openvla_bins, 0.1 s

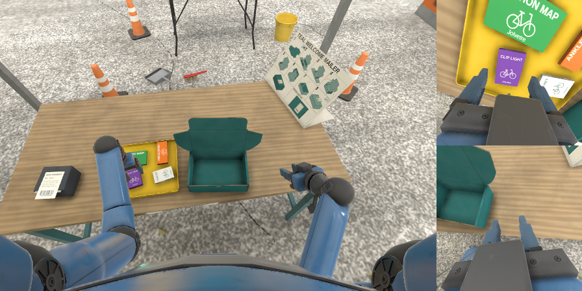R 252 88 759, -23 -13 96, 94 -29 18, 38. L -369 118 893, -1 51 86, 93 -31 20, 80. Base. Head 0 57. Camera 1681, 0 -54 -84

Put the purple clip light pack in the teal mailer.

128 128 128 128 128 128 102 128 133 138 128 128 128 216 128 128 128 128 128
